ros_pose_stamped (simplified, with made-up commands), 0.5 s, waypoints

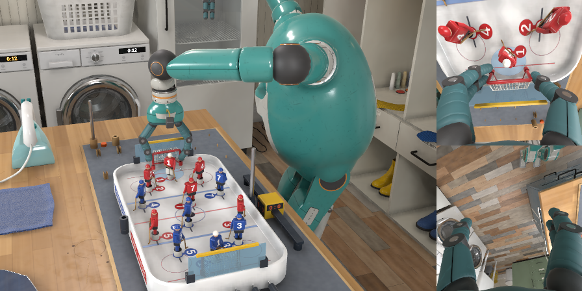R 310 -310 313, 1 0 -100, 0 100 0, 126, tips 0 -75 146, 12 74 147, -12 74 147. L 427 439 104, 0 0 -100, 99 16 0, 67, tips 0 45 146, 12 -35 146, -12 -44 146. Base. Camera 342 1679 718, -3 -90 -43, -100 3 1
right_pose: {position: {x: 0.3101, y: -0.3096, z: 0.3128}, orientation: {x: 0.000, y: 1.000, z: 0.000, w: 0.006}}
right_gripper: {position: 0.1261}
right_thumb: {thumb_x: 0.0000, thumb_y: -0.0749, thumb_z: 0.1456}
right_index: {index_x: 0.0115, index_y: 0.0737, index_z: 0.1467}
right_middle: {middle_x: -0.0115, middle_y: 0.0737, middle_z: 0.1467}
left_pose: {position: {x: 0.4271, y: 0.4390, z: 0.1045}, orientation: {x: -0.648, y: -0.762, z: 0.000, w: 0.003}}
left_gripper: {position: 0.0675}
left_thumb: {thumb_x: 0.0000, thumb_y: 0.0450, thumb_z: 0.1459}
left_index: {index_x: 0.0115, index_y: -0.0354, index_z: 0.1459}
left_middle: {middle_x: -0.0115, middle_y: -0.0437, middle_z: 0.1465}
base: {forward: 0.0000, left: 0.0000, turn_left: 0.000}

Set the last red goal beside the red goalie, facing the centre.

right_pose: {position: {x: 0.3098, y: -0.3096, z: 0.3131}, orientation: {x: 0.000, y: 1.000, z: 0.000, w: 0.006}}
left_pose: {position: {x: 0.4263, y: 0.4408, z: 0.0939}, orientation: {x: -0.648, y: -0.762, z: 0.004, w: -0.011}}
left_gripper: {position: 0.0529}
left_thumb: {thumb_x: 0.0000, thumb_y: 0.0398, thumb_z: 0.1458}
left_index: {index_x: 0.0115, index_y: -0.0360, index_z: 0.1463}
left_middle: {middle_x: -0.0115, middle_y: -0.0359, middle_z: 0.1459}
